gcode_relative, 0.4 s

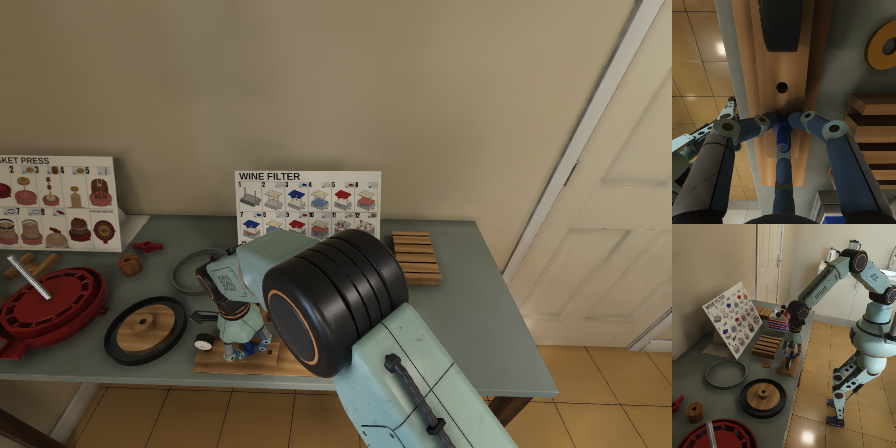R 426 423 884, 0 0 -100, 86 -50 0, 16, tips 0 -17 146, 12 7 146, -15 8 146. Base. Head 1 40. Camera 55 212 1567, 77 2 -64, 3 -100 0

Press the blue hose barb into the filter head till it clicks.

G91 G1 X0.4 Y0.3 Z7.0 A0.0 B0.0 C0.0 S0.9
